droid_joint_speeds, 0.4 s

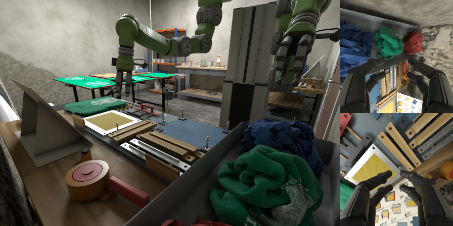R joints 4 26 46 37 131 125 80, 660 -261 205, 13 -10 -99, 64 77 0, 16, tips 19 -16 147, 18 16 147, -18 16 146, -18 -16 147. L joints 18 16 -5 141 131 149 -70, 521 289 305, 65 1 -76, 76 1 65, 49, tips 18 33 146, 18 -32 146, -18 -32 146, -18 33 146. Torso joints 796. Base. Camera 1051 349 356, -71 -62 -33, -66 75 -1

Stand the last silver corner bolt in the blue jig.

[0.06, 0.67, -0.66, -0.33, 0.36, -0.59, -0.08, 0.87, 0.000, 0.000, 0.000, 0.000, 0.000, 0.000, 0.000, 0.000, 0.000, 0.000, 0.000, 0.000, 0.00, 0.00, 0.00, 0.01, 0.00, 0.01, -0.01, 0.61, 0.000, 0.000, 0.000, 0.000, 0.000, 0.000, 0.000, 0.000, 0.000, 0.000, 0.000, 0.000, 0.000, 0.000, 0.000, 0.000]
